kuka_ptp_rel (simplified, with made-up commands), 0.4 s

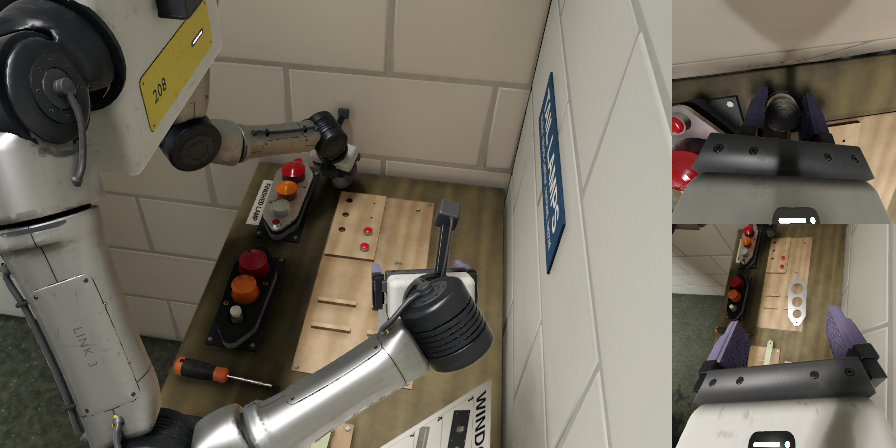R joints 20 30 -27 110 -91 86 -61, 407 -102 378, -21 80 -56, 97 25 -1, 94. L joints -15 -8 45 87 -10 -49 35, 188 499 30, 12 42 -90, 96 -26 0, 38. Torso joints 692. Camera 423 -656 1010, -15 70 -70, 98 20 -1

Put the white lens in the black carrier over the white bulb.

L: PTP_REL {A1 -4.25, A2 -3.74, A3 -3.04, A4 12.00, A5 0.67, A6 -7.47, A7 -4.09}
L: GRIP(0.3)
